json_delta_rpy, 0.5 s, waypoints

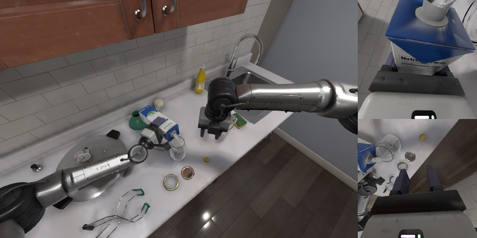R 468 -202 257, -1 0 -100, -45 -89 0, 42. L 619 -41 162, 71 -71 -3, -12 -7 -99, 67. Base. Head -15 50. Camera 234 -20 665, 62 -17 -77, -26 -97 0

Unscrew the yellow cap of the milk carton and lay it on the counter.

{"right": {"position": {"x": 0.6, "y": 0.0, "z": 0.3}, "rotation": {"roll": 0.0, "pitch": -0.1, "yaw": 0.0}}, "left": {"position": {"x": 1.1, "y": -0.1, "z": 2.4}, "rotation": {"roll": 0.5, "pitch": -1.3, "yaw": 0.0}, "grip": 0.68}, "base": {"forward": 0.0, "left": 0.1, "turn_left": 0.0}}
